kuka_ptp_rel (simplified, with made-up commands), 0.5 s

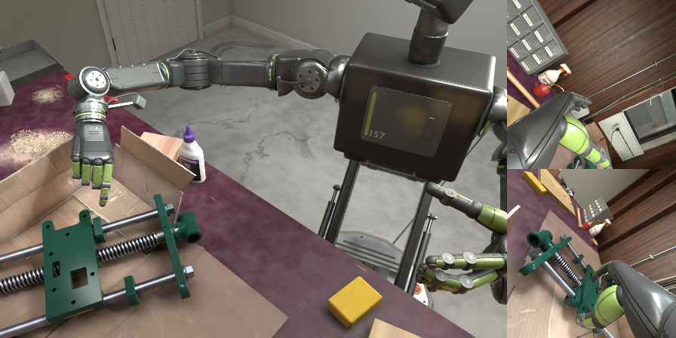R joints 11 79 9 78 115 -70 -69, 469 -532 124, 39 1 -92, 61 74 27, 48, tips 15 4 125, 15 89 125, 6 43 74, -10 40 66, -21 39 59. L joints 44 13 -2 122 54 -68 95, 499 78 351, 16 -97 16, -99 -15 8, 96, tips 15 12 123, 21 -106 124, 4 -106 125, -13 -107 122, -28 -104 102. Torso joints 299. Camera 903 20 760, -67 -31 -68, -42 91 0

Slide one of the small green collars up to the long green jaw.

R: PTP_REL {A1 6.38, A2 -2.25, A3 -7.48, A4 -2.39, A5 -1.05, A6 0.22, A7 -4.61}
R: GRIP(47.2)
